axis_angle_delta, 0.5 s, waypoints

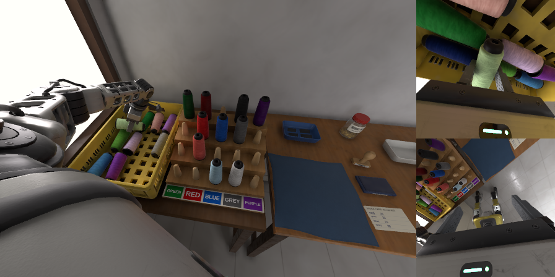R 397 -73 571, 0 0 -100, 0 -100 0, 110. L 355 637 75, -33 40 -86, -77 -63 0, 42. Base. Head 34 48. Camera 106 44 584, 56 37 -74, 56 -83 0

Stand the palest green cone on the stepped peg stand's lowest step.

right position: -0.1 0.0 0.0
left position: 1.8 -6.3 7.3; rotation: 0.43 -0.88 0.20 16.5; gripper: 3.3
base: 0.0 0.0 0.0
head: -0.1 -0.1
